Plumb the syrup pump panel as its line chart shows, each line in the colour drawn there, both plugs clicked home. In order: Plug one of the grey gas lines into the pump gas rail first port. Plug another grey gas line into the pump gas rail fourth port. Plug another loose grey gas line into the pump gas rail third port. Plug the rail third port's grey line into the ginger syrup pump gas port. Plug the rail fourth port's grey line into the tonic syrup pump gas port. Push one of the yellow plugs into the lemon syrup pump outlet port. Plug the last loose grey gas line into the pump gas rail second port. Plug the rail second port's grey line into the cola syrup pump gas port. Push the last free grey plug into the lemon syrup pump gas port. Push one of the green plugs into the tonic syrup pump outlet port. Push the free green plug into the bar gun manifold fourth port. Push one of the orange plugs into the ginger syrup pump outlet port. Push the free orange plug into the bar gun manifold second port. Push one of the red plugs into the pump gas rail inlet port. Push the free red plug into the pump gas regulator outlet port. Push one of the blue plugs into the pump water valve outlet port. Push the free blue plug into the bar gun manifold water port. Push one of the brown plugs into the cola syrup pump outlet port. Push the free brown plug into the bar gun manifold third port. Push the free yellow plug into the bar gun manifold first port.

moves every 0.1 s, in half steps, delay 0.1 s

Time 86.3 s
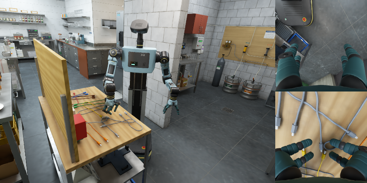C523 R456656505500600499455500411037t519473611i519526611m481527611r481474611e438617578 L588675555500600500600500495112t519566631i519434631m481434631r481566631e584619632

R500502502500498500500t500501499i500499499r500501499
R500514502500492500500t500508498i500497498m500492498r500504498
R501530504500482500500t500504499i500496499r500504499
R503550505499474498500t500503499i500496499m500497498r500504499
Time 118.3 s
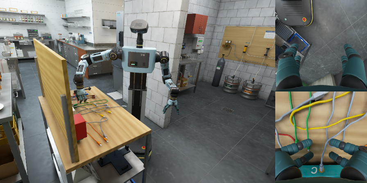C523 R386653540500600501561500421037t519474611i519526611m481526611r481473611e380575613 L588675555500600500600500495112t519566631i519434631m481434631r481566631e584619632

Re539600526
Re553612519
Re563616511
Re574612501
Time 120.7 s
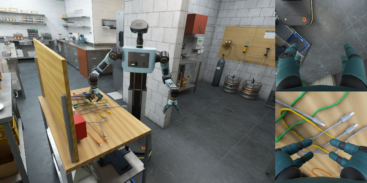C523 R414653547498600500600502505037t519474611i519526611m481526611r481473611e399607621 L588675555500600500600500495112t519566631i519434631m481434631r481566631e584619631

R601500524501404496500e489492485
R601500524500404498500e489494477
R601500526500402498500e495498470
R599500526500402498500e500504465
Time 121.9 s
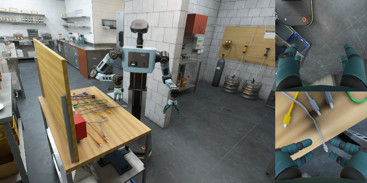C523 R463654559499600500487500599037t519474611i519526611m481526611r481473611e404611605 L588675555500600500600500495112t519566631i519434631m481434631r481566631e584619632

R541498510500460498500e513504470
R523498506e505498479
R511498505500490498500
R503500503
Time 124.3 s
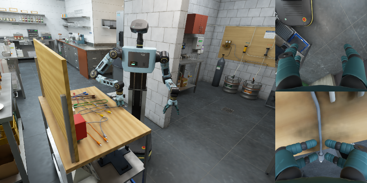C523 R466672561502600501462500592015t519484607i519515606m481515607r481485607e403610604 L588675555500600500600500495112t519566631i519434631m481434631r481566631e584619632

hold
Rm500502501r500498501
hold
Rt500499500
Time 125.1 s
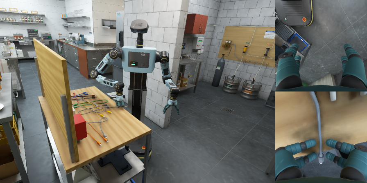C523 R466673561502600500462500592019t519483609i519517609m481518609r481482609e403610604 L588675555500600500600500495112t519566631i519434631m481434631r481566631e584619632

Rt500505500i500495500m500495500r500505500
Rt500505500i500495500m500495500r500505500
Rt500505500i500495500m500495500r500505500
Rt500505500i500495500m500495500r500505500
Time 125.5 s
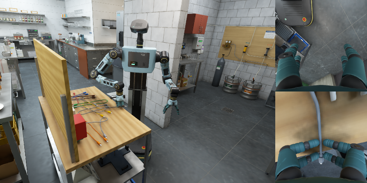C523 R466673561502600500462500592005t519490609i519511609m481511609r481489609e403610604 L588675555500600500600500495112t519566631i519434631m481434631r481566631e584619632

Rt500505500i500495500m500495500r500505500
Rt500505500i500495500m500500499r500501500
Rt500504497i500495496m500495496r500505496
Ri500494496m500494496r500506496
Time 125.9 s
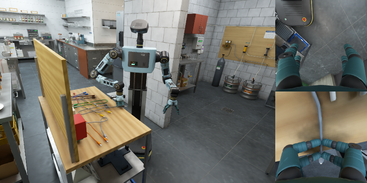C523 R466673561502600500462500592000t519493611i519509610m481508610r481492610e403610604 L588675555500600500600500495112t519566631i519434631m481434631r481566631e584619632

Rt500504496
Ri500493496m500493497r500506496
Rt500505496i500493495m500493496r500507495
R500504500i500492495m500492495r500508495
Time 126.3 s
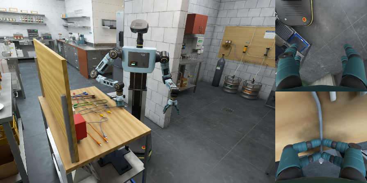C523 R466673561502600500462500592000t519493610i519509610m481508609r481492610e403610604 L588675555500600500600500495112t519566631i519434631m481434631r481566631e584619632

Ri500491494r500508494
Rt500506496m500491494r500509494
Rt500506495i500490493m500491493r500509493
Rt500507495m500490493r500510493
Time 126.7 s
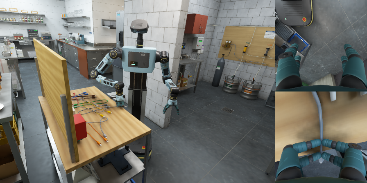C523 R466673561502600500462500592000t519493610i519509610m481508610r481492610e403610604 L588675555500600500600500495112t519566631i519434631m481434631r481566631e584619632

Ri500489492m500489492r500511492
R500504502t500507495
Rt500508494i500488491m500488491r500512491
hold
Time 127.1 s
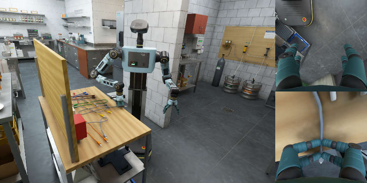C523 R466673561502600500462501592000t519493610i519508610m481508609r481492610e403610604 L588675555500600500600500495112t519566631i519434631m481434631r481566631e584619632

Rt500509493i500487490m500487490r500513490
Rr500513489
R498500500i500486489m500486489r500514489
R496488499t500509492m500486488r500514488
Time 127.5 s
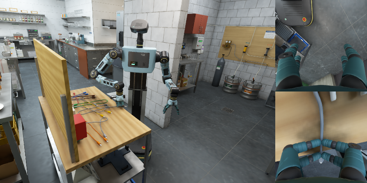C523 R466673561502600500462501592000t519493610i519508609m481508609r481492610e403610604 L588675555500600500600500495112t519566631i519434631m481434631r481566631e584619632

R490476491t500510492i500485488m500485488r500515487
R476470474i500485487m500485487
R459474457500500502500t500510491e487486487
R450482443t500508494i500488491m500488491r500513490e487486485
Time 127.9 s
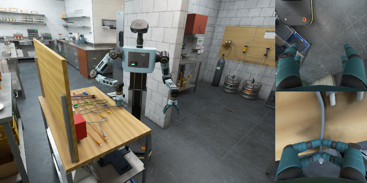C523 R465670559502600500462500592000t519493609i519508609m481508609r481492610e402609603 L588675555500600500600500495112t519566631i519434631m481434631r481566631e584619632

R448494442499500504500
R458506453
R471514468
R485512486
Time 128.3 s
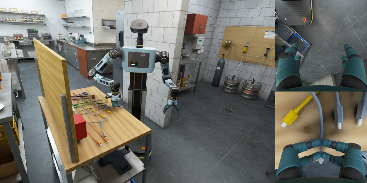C523 R457668550500600500462500592000t519493610i519508609m481507610r481492610e400607601 L588675555500600500600500495112t519566631i519434631m481434631r481566631e584619632

R493506494
hold
hold
hold
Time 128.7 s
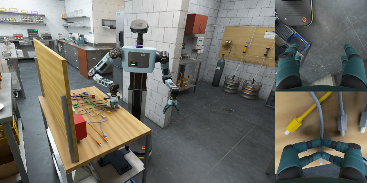C523 R455670548500600500462500592000t519493610i519508610m481507609r481492610e400607600 L588675555500600500600500495112t519566631i519434631m481434631r481566631e584619632

hold
Rt500506495i500490492m500490492r500511491
Rt500499497i500498496m500498496r500503495
Rt500491499i500507499m500508499r500493498
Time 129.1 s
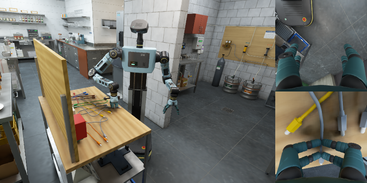C523 R455670548500600500462500592000t519493610i519508610m481507609r481492610e400607600 L588675555500600500600500495112t519566631i519434631m481434631r481566631e584619632

Rt500489500i500510500m500511500r500489499
Rt500490501i500511501m500511501r500489501
Rt500495501i500506501m500506501
Rt500499500
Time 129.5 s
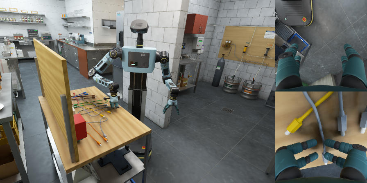C523 R455670548500600500462500592018t519482609i519516609m481516609r481484609e400607600 L588675555500600500600500495112t519566631i519434631m481434631r481566631e584619632

Rr500499500
hold
hold
R500500502
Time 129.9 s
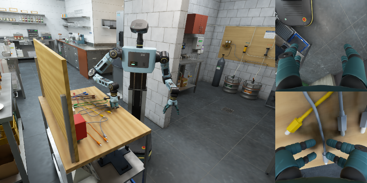C523 R455670548500600500462500592021t519481609i519519609m481518609r481481609e400607600 L588675555500600500600500495112t519566631i519434631m481434631r481566631e584619632

R500504502
R500506502
R501508502
R501508502
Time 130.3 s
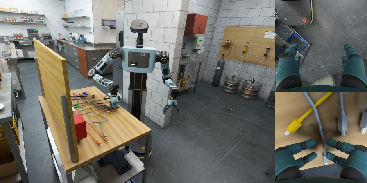C523 R455671548500600500462500592021t519481609i519519609m481518609r481481609e400607600 L588675555500600500600500495112t519566631i519434631m481434631r481566631e584619632

hold
hold
hold
hold
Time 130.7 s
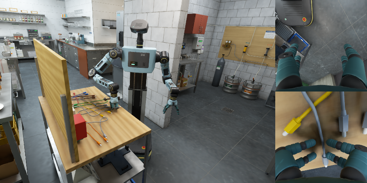C523 R455672548500600500462500592021t519481609i519519609m481518609r481481609e400607600 L588675555500600500600500495112t519566631i519434631m481434631r481566631e584619632

R501500502500498502500
R501502502499494504500
R501506502
R501508502
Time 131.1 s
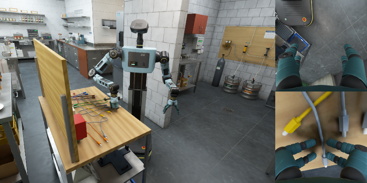C523 R455672548499600500461500592021t519481609i519519609m481518609r481481609e401607600 L588675555500600500600500495112t519566631i519434631m481434631r481566631e584619632

hold
hold
hold
R500500502t500505500i500495500m500495500r500505500
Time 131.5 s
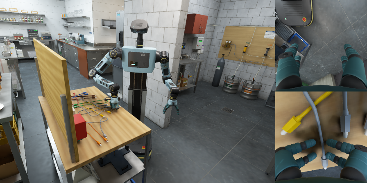C523 R455673548498600499459500591021t519481609i519519609m481518609r481481609e401608600 L588675555500600500600500495112t519566631i519434631m481434631r481566631e584619632

hold
Rt500505500i500495500m500495500r500505500
Rt500505500i500495500m500495500r500505500
Rt500505500i500495500m500495500r500505500
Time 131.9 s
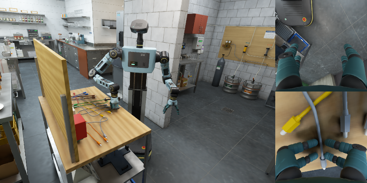C523 R455673548498600499459500591012t519486609i519514609m481514609r481485609e401608600 L588675555500600500600500495112t519566631i519434631m481434631r481566631e584619632

Rt500505500i500495500m500495500r500505500
Rt500505500i500495500m500495500r500505500
Rt500505500i500494500m500501500r500499500
Rt500501499i500498499m500499500r500501500
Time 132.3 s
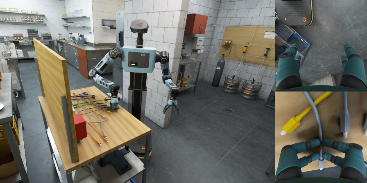C523 R455673548498600499459500591003t519491610i519510610m481510610r481490609e401607600 L588675555500600500600500495112t519566631i519434631m481434631r481566631e584619632

Rt500507494i500489492m500490493r500510493
Rt500513488i500482482m500481484r500519484
Rt500516484i500477476m500478477r500522477
hold
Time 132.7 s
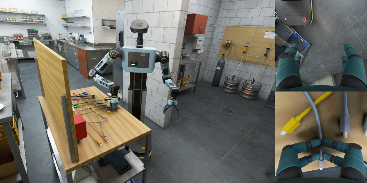C523 R455673548498600499459500591001t519492610i519509610m481509609r481490609e401608600 L588675555500600500600500495112t519566631i519434631m481434631r481566631e584619632

Rr500521478
Rt500514487i500480480m500480480r500520480
R500500502t500512490i500483485m500483485r500517485
Rt500509492i500486489m500486489r500513489
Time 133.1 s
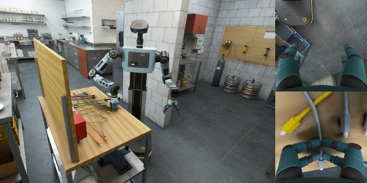C523 R455673548498600499460500591000t519492609i519508609m481509609r481491609e401608600 L588675555500600500600500495112t519566631i519434631m481434631r481566631e584619632

R500502502t500508494i500489491m500488491r500511491
hold
Ri500488491
Rt500510492i500486488m500486489r500514489
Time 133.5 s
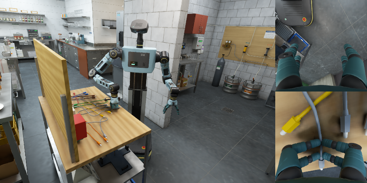C523 R455673548498600499460500591001t519492609i519509609m481509609r481491609e401607600 L588675555500600500600500495112t519566631i519434631m481434631r481566631e584619632

Rt500511491i500484486m500484487r500516487
Rt500513489i500482483m500482484r500518484
Rt500514488i500481481m500481482r500519482
Rt500515486i500479479m500479479r500521479
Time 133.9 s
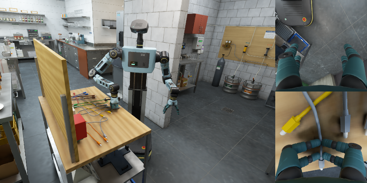C523 R455673548498600499460500591000t519492609i519508609m481509609r481491609e401607600 L588675555500600500600500495112t519566631i519434631m481434631r481566631e584619632

Ri500479478
hold
Rm500479479r500521479e508510510
R502502500e523526526
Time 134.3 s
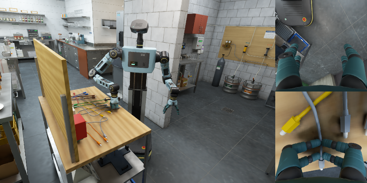C523 R455673548498600499460500591000t519492609i519508609m481509609r481491609e401607600 L588675555500600500600500495112t519566631i519434631m481434631r481566631e584619632

Re537538542
Re548546549
Re546540546
R499502504e532526530
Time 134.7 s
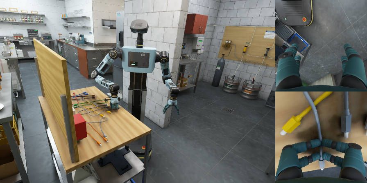C523 R455673548499600500459500591000t519492609i519508609m481509609r481492609e406612605 L588675555500600500600500495112t519566631i519434631m481434631r481566631e584619632

Re518514519
hold
hold
hold
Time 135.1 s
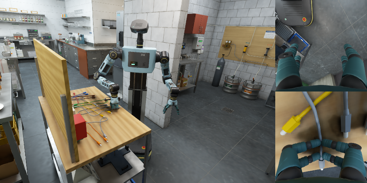C523 R455673548499600499460500591000t519492609i519508609m481509609r481492609e410616609 L588675555500600500600500495112t519566631i519434631m481434631r481566631e584619632

R493482502e483488494
R485460504498502500500e462472487
R468420507499510498500t500514487i500480480m500480480r500520480e429444477
R450392511501526496500t500512490i500483485m500483485r500517485e414424481
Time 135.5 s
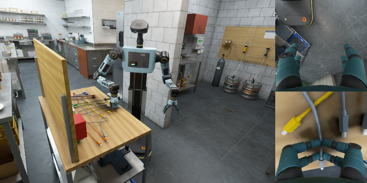C523 R454671548498600499460500592000t519492609i519508609m481509609r481492609e408614608 L588675555500600500600500495112t519566631i519434631m481434631r481566631e584619632

R428384516503550497500t500513488i500481482m500481482r500519482e415418502
R413392520502570499500t500515487i500480480m500479480r500520480e428422526
R406404525502584499500t500515486i500479478m500479478r500521478e438424545
R403410526502592500500e444424552
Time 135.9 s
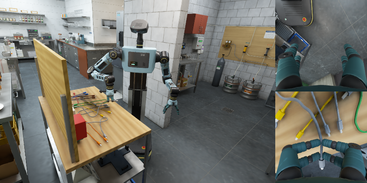C523 R444653550500600499482501598000t519492609i519508609m481509609r481491609e394602608 L588675555500600500600500495112t519566631i519434631m481434631r481566631e584619631

R401414526502594500500e455428557
R402416524502594500500e471444561
R402416522502594500500e485460564
R400418523502594500500e491466562
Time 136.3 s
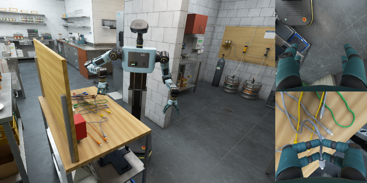C523 R428639554501600499534501594000t519492609i519508609m481509609r481491609e386590618 L588675555500600500600500495112t519566631i519434631m481434631r481566631e584619631

R400426523501594502500e495468556
R399438525501594502500m500479479e498468553
R402466524501594502500e504480550
R400494523502594500500e513498546
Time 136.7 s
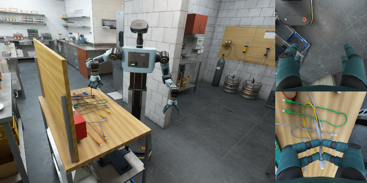C523 R412627557501600499577500564000t519492609i519508609m481509608r481491609e386585628 L588675555500600500600500495112t519566631i519434631m481434631r481566631e584619631

R400522523502594500500
R400538523501594502500
R399548525501594502500
R399552525501596502500
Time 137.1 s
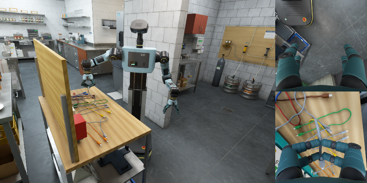C523 R395628560501600499599499516000t519492608i519507608m481509608r481491609e389587636 L588675555500600500600500495112t519566631i519434631m481434631r481566631e584619632

R399552525501596502500
R402552524501596502500i500480479
R398552521501594502500
R397552516500592502500
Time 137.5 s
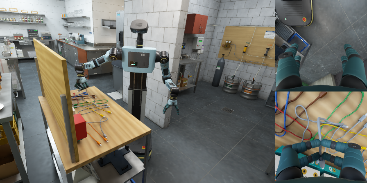C523 R379636564501600499593499463000t519493608i519507608m481509608r481491609e392591638 L588675555500600500600500495112t519566631i519434631m481434631r481566631e584619632

R399544500500574502500
R407534486500554502500
R422520473500532502500
R440512469i500480480
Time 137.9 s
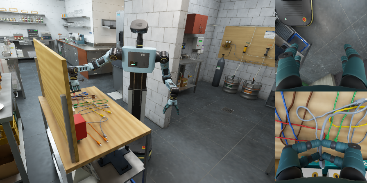C523 R364644565501600499570499429000t519493608i519507608m481509608r481491609e392594635 L588675555500600500600500495112t519566631i519434631m481434631r481566631e584619632

R459504474
R474500481
hold
Rt500512490i500483484m500481483r500519482
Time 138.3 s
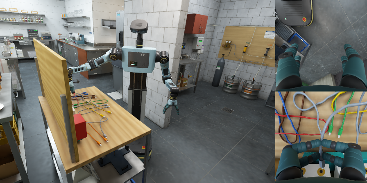C523 R354646560501600500562499422000t519493608i519507608m481509608r481491609e389592628 L587675555500600500600500495112t519566631i519434631m481434631r481566631e584619632

Rt500510493i500486489m500485488r500515487
Rt500507496i500490493m500488492r500512491
Rt500507495
Rm500488491
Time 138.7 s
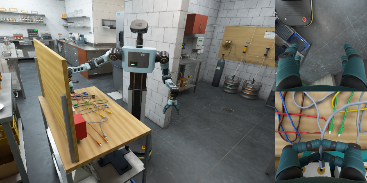C523 R353646559500600499562499422000t519493608i519507608m481509609r481491610e388591627 L588675555500600500600500495112t519566631i519434631m481434631r481566631e584619632

Ri500489492
hold
R504498501
hold
